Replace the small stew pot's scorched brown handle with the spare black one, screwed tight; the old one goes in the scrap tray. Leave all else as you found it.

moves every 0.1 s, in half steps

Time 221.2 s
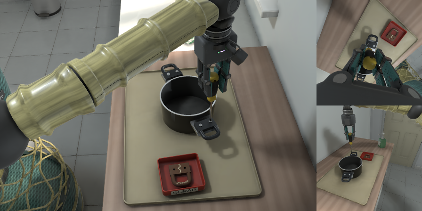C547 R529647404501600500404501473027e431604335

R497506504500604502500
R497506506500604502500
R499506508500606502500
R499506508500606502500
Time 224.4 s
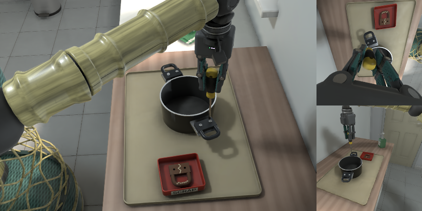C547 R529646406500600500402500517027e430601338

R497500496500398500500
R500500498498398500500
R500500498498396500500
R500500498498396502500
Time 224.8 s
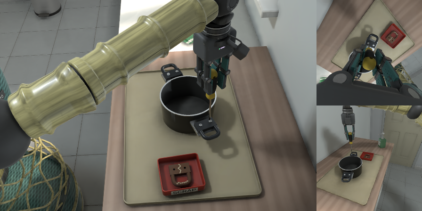C547 R529646405500600500418500443027e432606335

R502500498500398502500
R502500498500398500500
R504498497500396500500
R504498499498396500500
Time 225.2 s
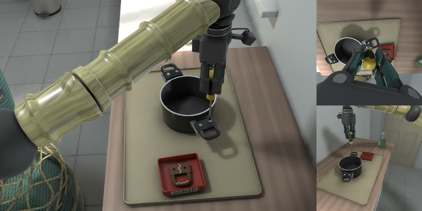C547 R529646404500600500481500402027e434611334

R502500502498406500500
R500500500500444500500
hold
hold
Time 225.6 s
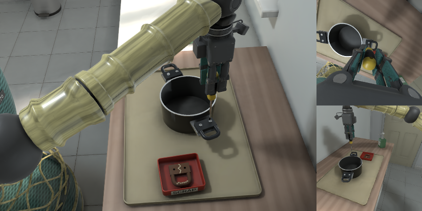C547 R529646404500600500525500403027e435613334

R500500502
hold
hold
R500500502
R503502504
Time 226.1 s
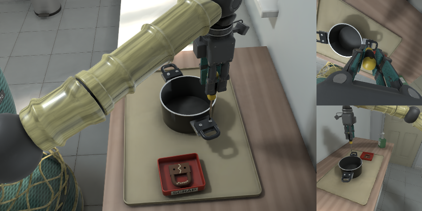C547 R530646405500600500525500403027e435613334

R502508502500508500500
R500512502500522500500
R498510500500554500500
R498506502500586500500
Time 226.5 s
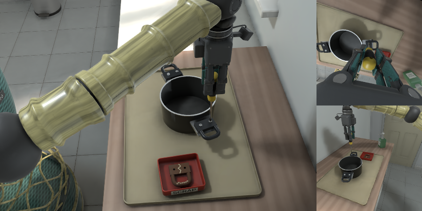C547 R530647405500600500496500400027e435613334

R498506502500600500500
R498506502500602500500
R498506500500602500500
R498506502500604500500
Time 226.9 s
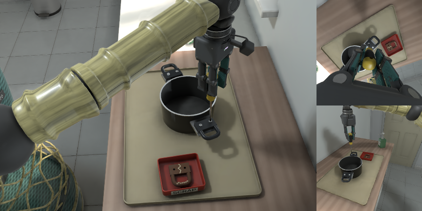C547 R529647405501600500428501431027e433608335

R500506502500604500500
R500506502500604500500
R500506502500604500500
R500506502500606500500
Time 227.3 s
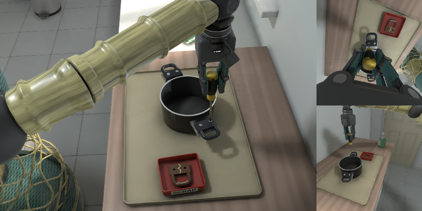C547 R529647406501600501400501502027e431603336

R500506502498608502500
R503506504498608502500
R502506502500608502500
R500506502500608500500
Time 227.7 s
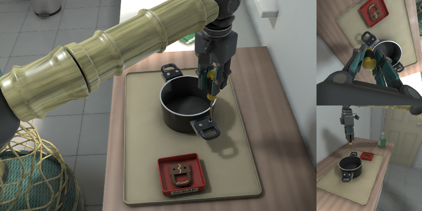C547 R530647406501600501433500574027e429598339

R500506502500608500500
R502506502498608502500
R504506501500608502500
R502506500500608500500
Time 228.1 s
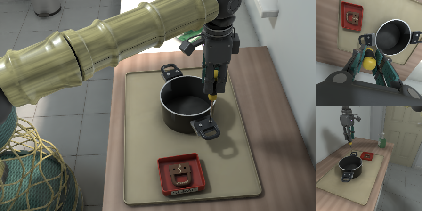C547 R530647406500600500507500600027e427592343

R502506500500608500500
R502506500500608500500
R502506500498608500500
R502506498498610500500
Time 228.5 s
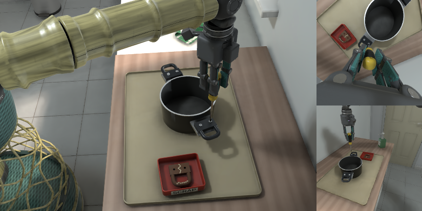C547 R530647406500600500577500564027e425586348

R502506498500612500500e487464536
R500500498500594500500
R500492498498568500500
R500488500498510500500
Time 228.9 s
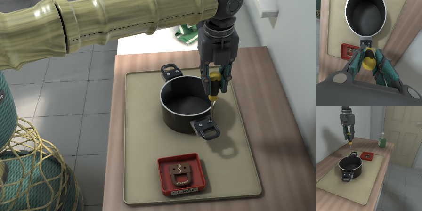C547 R531647406500600500599500510027e422579354

R500490502498440500500
R500498502498400502500
R500500502500392502500
R498500502500392500500
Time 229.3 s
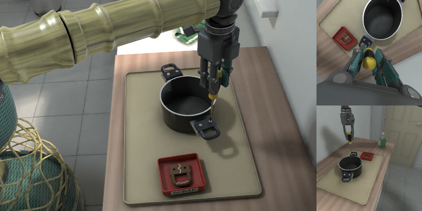C547 R531646406500600500568500573027e424584350

R496498503500392500500
R496500503500392502500
R498500502500392502500
R498500500500392500500
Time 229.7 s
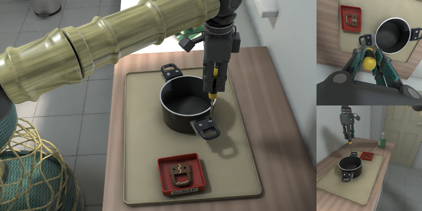C547 R530646406500600500493500600027e427591344

R496500501500392500500
R496500501500394500500
R498500500500394502500
R498500500498392502500
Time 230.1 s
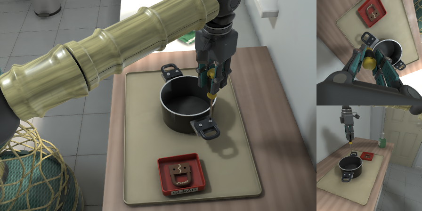C547 R529646406500600500423500564027e429597340

R498500500498394500500
R498500500500396500500
R500498498500396502500
R500500498500396502500
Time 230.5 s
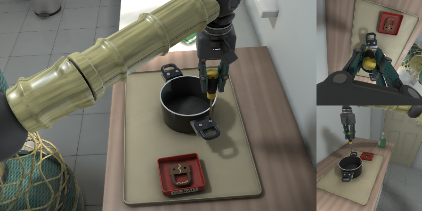C547 R529646405500600500400500490027e431603337

R500500498500398500500
R500498498500398500500
R500498500500396500500
R502500500498396500500
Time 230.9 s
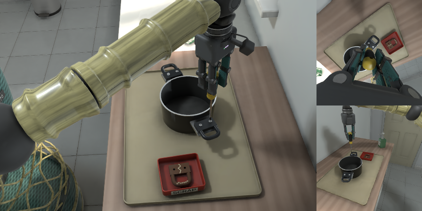C547 R529646405500600500436500423027e433608335

R502500500498398500500
R502498500500398500500
R500500500500398502500
R502500500498404500500
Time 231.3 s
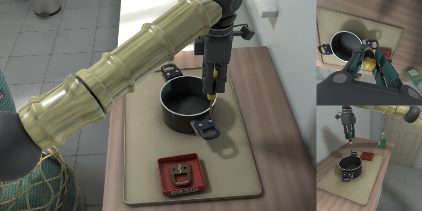C547 R530646405500600500507500400027e435612335

R502500502498440500500
R498500502500478500500
hold
R500498500
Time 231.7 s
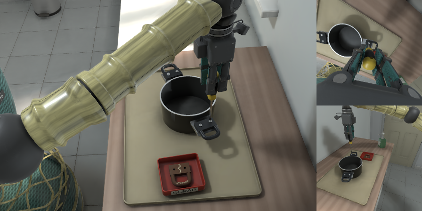C547 R530646405500600500525500403027e435614335

hold
hold
R500508500500508500500
R500516500500524500500
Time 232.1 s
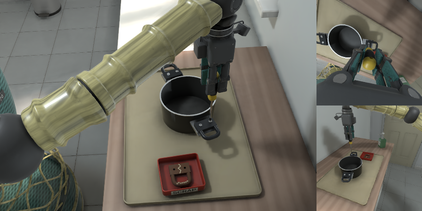C547 R530647405500600500520500402027e435614335

R498512500500556500500
R498504500500586500500
R498506500500598500500
R498506500500602500500
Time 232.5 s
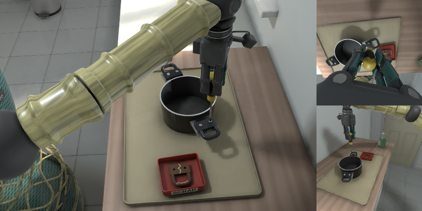C547 R530648405500600500459500409027e434611335

R498506502500604500500
R498506502500604500500
R498506502500602500500
R498506502500602500500
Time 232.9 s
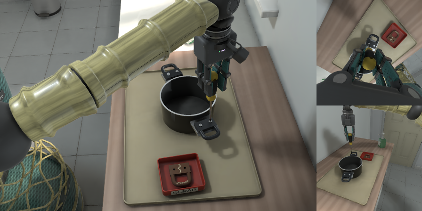C547 R529648405501600500407501463027e432606335

R500506502500604502500
R501506504500604502500
R501506504498604502500
R501506504498606502500
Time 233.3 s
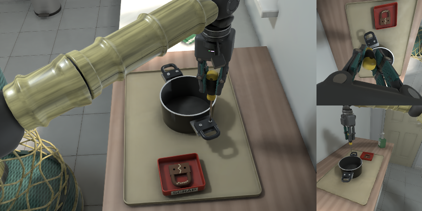C547 R529648406501600500408501539027e430601337

R500506502500608502500
R500506502500608502500
R500506502500608502500
R502506502500608502500
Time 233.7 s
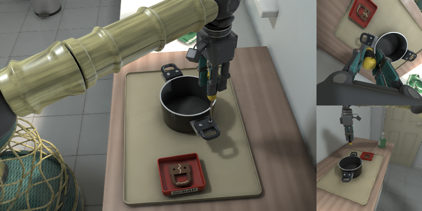C547 R530648406501600500465500594027e428596341

R502506502500608502500
R502506502500608500500
R502506502500608500500
R502506500500608500500
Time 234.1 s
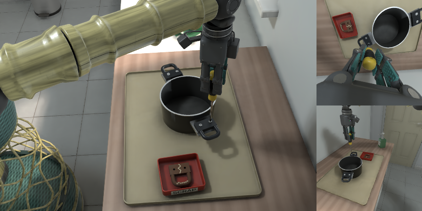C547 R530648406501600500544500590027e426589345

R502506500500608502500
R502506498500608502500
R502506498500612500500
R502502498498598500500
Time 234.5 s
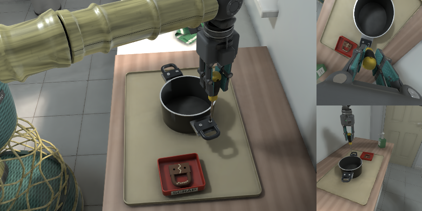C547 R530648406500600501595499530027e424583350

R502492500498572500500
R500488500498518500500
R498490502498446500500
R498496502500402500500e509522479
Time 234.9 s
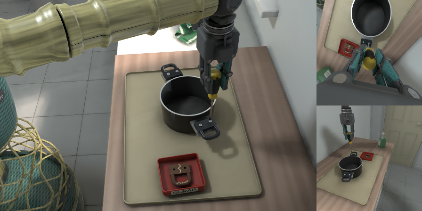C547 R530646406500600500593500538027e423582352

R500502502500392500500
R499500504500392500500
R496496503500392500500
R496500503500392502500
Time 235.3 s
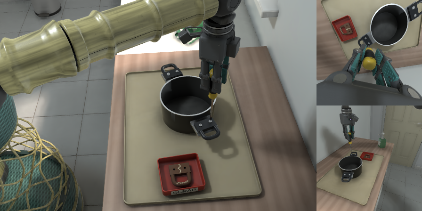C547 R530646406500600500536500593027e426588346

R496500501498392502500
R498500500498392500500
R498500500500394500500
R496500501500392502500
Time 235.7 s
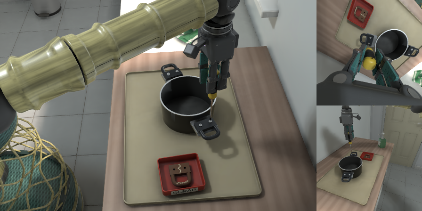C547 R530646406500600500457500590027e428594342

R498500498500392502500
R498500500500392500500
R498498498500394500500
R500498498498396500500
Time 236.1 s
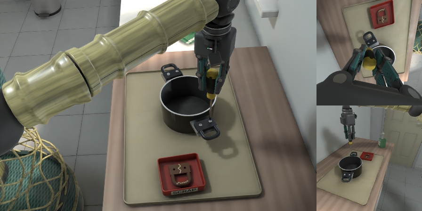C547 R529646406500600500405500531027e430600338

R500500498498396500500
R500502500498396502500
R500500498500398502500
R502498498500398500500
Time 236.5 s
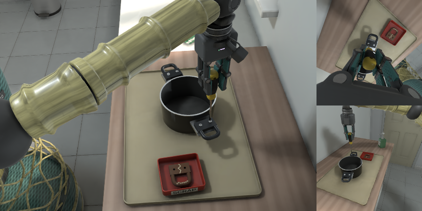C547 R529646405500600500411500455027e432606336

R502498500500398500500
R500500500498396500500
R502500500498398502500
R502498500500398502500
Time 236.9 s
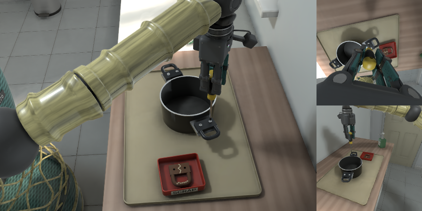C547 R530646405500600500468500405027e434610335

R502500502500396500500
R502500502500402500500
R500498502498436500500
R500500502498476500500
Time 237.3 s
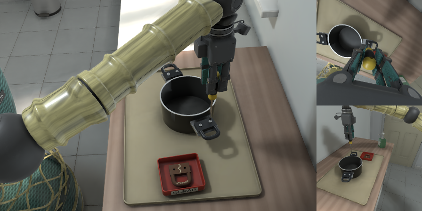C547 R530646405500600500525500403027e436614335

R500500500500496500500
hold
hold
hold
